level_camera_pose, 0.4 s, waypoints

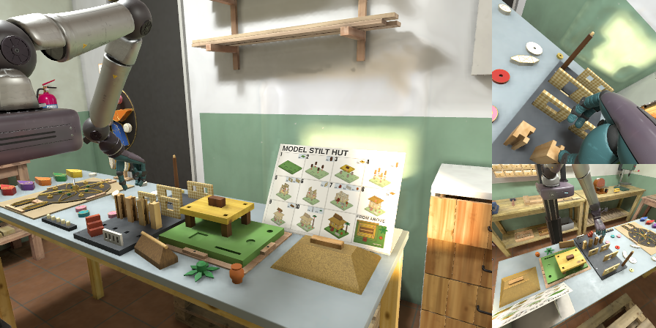R -409 326 1131, 0 100 -1, 55 1 83, 41, tips 15 19 124, 24 75 125, 7 75 125, -10 40 66, -21 39 60. Base. Camera 455, -1 23 97, 100 4 0
R398581533500600499555501583041t500500500i500500500m500500500r500500500l500500500 B500500500

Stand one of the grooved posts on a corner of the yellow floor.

R383590538500600500555500583041i500501500
